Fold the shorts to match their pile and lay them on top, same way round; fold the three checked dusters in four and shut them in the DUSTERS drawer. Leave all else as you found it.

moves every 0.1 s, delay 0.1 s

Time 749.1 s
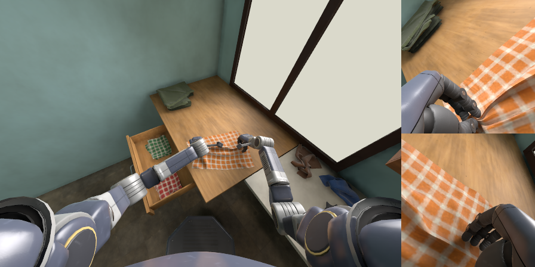C552 R567688362499600502481498598041t515515624i521571625m504572625r487571621l473574609e575634259 L501681352499600502515502401000t515459623i525449625m506448624r490457556l478459551e441627277 E500552

Rt500505500i500495500m500495500r500495500l500495500
Rt500505500i500495500r500495500l500495500
Rt500505500i500495500m500496500r500494500l500495500
Rt500505500i500495500m500495500r500495500l500495500
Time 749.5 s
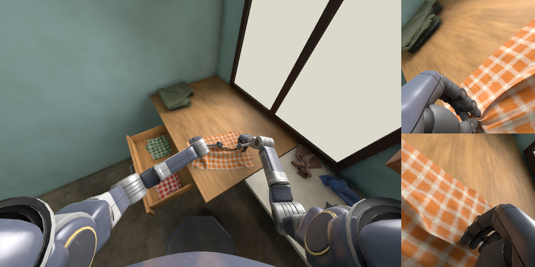C552 R567688362499600502481498598032t515519624i521565625m504567625r487565622l473568609e575634259 L501681352499600502515502401000t515459623i525449625m506448624r490457556l478459551e441627277 E500552

Rt500506500i500495500r500495500l500495500
Rt500506500i500495500m500495500r500495500l500495500
Rt500506500i500495500m500495500r500495500l500495500
Rt501506500i500495500m500495500r500494500l500495500
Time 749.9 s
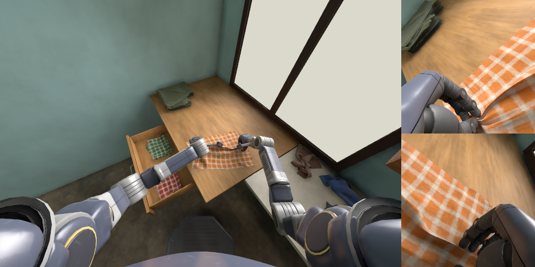C552 R567688362499600502481498598022t514523624i521559625m504562625r487559622l473561609e575634259 L501681352499600502515502401000t515459623i525449625m506448624r490457556l478459551e441627277 E500552

Rt501506500i500495500m500495500r500494500l500495500
Rt501507500i500494500m500495500r500494500l500495500
Rt500507500i500494499m500495500r500494500l500495500
Rt500507500i500494499m500495500r500495500l500495500
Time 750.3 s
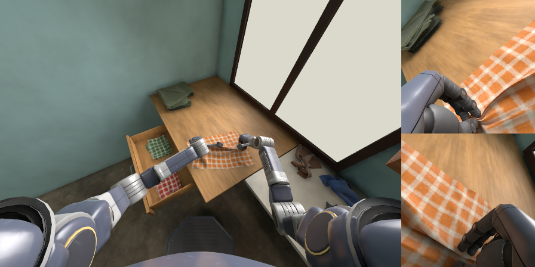C552 R567688362499600502481498598010t515529625i521553626m504555625r487552622l473555609e575634259 L501681352499600502515502401000t515459623i525449625m506448624r490457556l478459551e441627277 E500552

Rt500507500m500495500l500495500
Rt500508499i500497499m500495500
Rt500509499m500495500
Rt501511497i499497499m500498499
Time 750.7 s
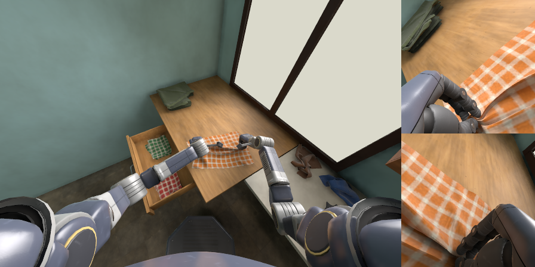C552 R567688363499600502481498598001t515533625i521549625m504550626r487547622l472549609e575634259 L501681352499600502515502401000t515459623i525449625m506448624r490457556l478459551e441627277 E500552

Rt503523491i499490496m501495497
Rt505535482i498482491m501491494
Rt505536481i497480490m501491495
hold
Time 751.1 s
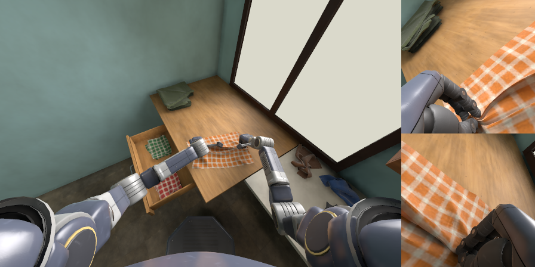C552 R567688362500600502481498598000t514542623i522547625m504546624r487547622l473549609e575634259 L501681352499600502515502401000t515459623i525449625m506448624r490457556l478459551e441627277 E500552

Ri497480489m502492496
hold
hold
hold
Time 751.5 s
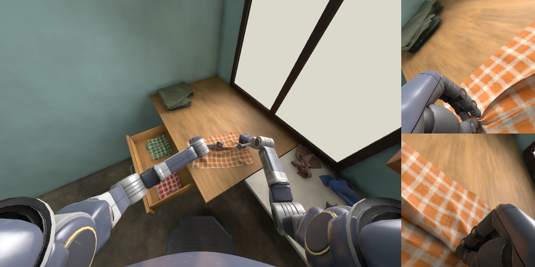C552 R567688362499600502481498598000t513546622i522548625m503546624r487547622l473549609e575634259 L501681352499600502515502401000t515459623i525449625m506448624r490457556l478459551e441627277 E500552

hold
hold
hold
Ri497479489
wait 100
R500498499
R500495499
R500493499i497479489
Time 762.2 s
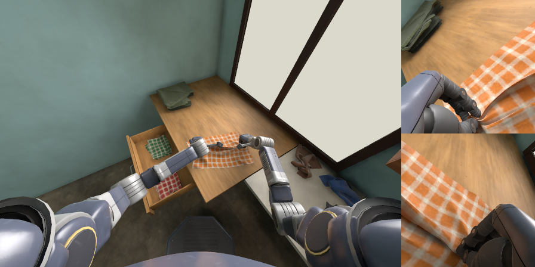C552 R567688362499600502480498598000t513546622i521548625m503546624r487547622l473549609e575634258 L501681352499600502515502401000t515459623i525449625m506448624r490457556l478459551e441627277 E500552

R500493499
R500495499
hold
hold
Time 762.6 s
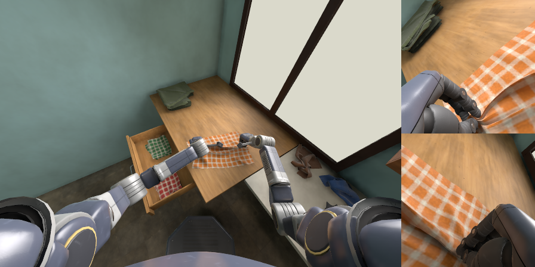C552 R567686362499600502481498598000t513546622i521548625m503546624r487547622l473549609e575634258 L501681352499600502515502401000t515459623i525449625m506448624r490457556l478459551e441627277 E500552

Rt504510496i499493497m502500499r500504500l500502500
Rt503506497i500496498m501501499l500504500
Rt502503498i500498499m501502500
R499499499t501507496i499494497m500500499
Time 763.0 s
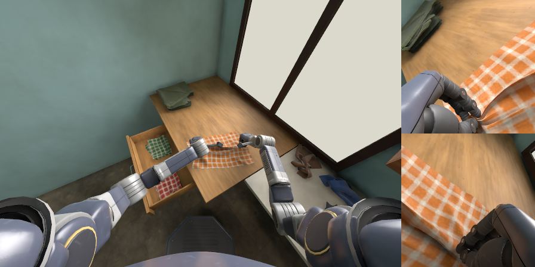C552 R568686362499600502481498598000t514545622i523550626m504548624r487550622l473551609e575634258 L501681352499600502515502401000t515459623i525449625m506448624r490457556l478459551e441627277 E500552

R498499499t500498500i499499500m500501501
Rt500498500m500502501
Rt500498500
Rt500499500i500499500
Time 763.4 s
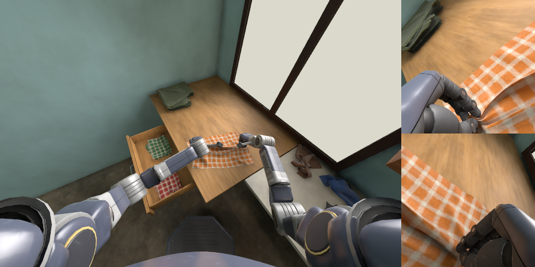C552 R567686362499600502481498598000t514543622i522551626m504549625r487551622l473553609e575634258 L501681352499600502515502401000t515459623i525449625m506448624r490457556l478459551e441627277 E500552

hold
R500498499t500498501i501503501m500502501r500503500l499503500
R500497498t500486502i502514503m499509501r500508500l497512502
R500496497t500475502i501526502m498528503r500526501l497523501
R500496497t501473501i500527500m500528500r500528500l500522500
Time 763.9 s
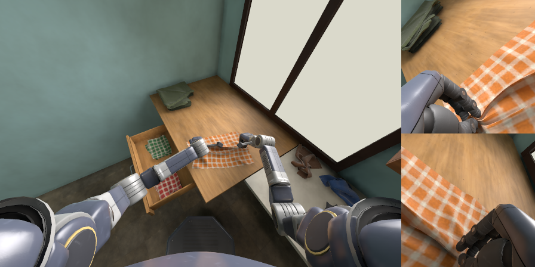C552 R567685362499600502481498598006t513535624i523557627m503556626r487556622l471560611e575634258 L501681352499600502515502401000t515459623i525449625m506448624r490457556l478459551e441627277 E500552

R500495497i499519498m501520499r500520499l501515499
R500494497i498510498l501510499
R500494497t500498500m501502499l501506499
R499494497i499501499
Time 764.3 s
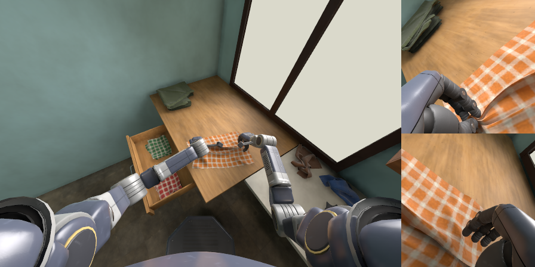C552 R568683361499600502481498598053t514513624i522580626m503580626r487580622l471581610e575634257 L501681352499600502515502401000t515459623i525449625m506448624r490457556l478459551e441627277 E500552

R499494496t501501500i499500499l501501499
R500494496
R500495497
R500496498
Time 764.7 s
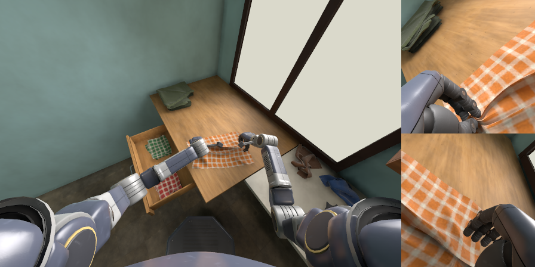C552 R568681360499600502481498598052t515513624i521581625m504581626r487580621l472583609e575635256 L501681352499600502515502401000t515459623i525449625m506448624r490457556l478459551e441627277 E500552

hold
R500498499
hold
hold
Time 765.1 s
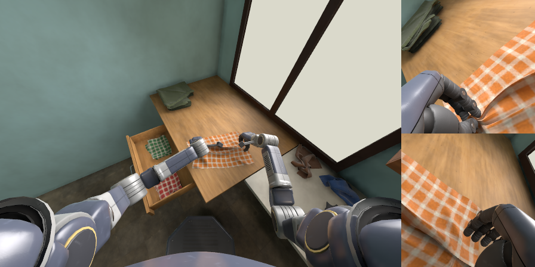C552 R568680360499600502481498598052t515513624i521581625m504581626r487580621l472583609e575635256 L501681352499600502515502401000t515459623i525449625m506448624r490457556l478459551e441627277 E500552

hold
R500501500t500503500i500499500m500499500r500497500l500497500
R500503502t501511499i500495499m500497499
R501506504t500504500i500498500m500498500
R501507505499500500500t501511498i500493499m500496499
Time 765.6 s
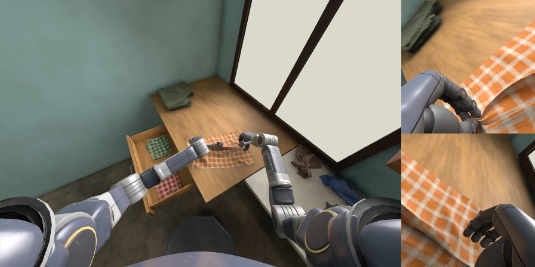C552 R568681361499600502481498598044t515519624i521578625m504579625r487578621l472580609e575634257 L501681352499600502515502401000t515459623i525449625m506448624r490457556l478459551e441627277 E500552

R501507505t499496500i500500501m500499500
R501507505
R501507503t499494501
R501506502
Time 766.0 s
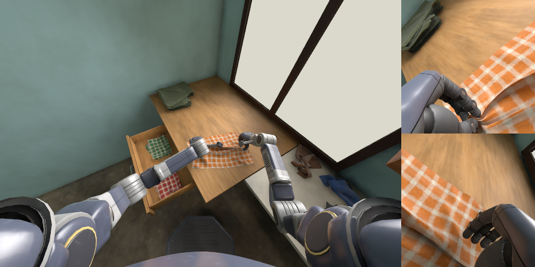C552 R569685363499600501480499598044t515518624i521577626m504577625r487577621l472580609e576633260 L501681352499600502515502401000t515459623i525449625m506448624r490457556l478459551e441627277 E500552

R500506500
R499505500
R499504499
R500503499500500499500
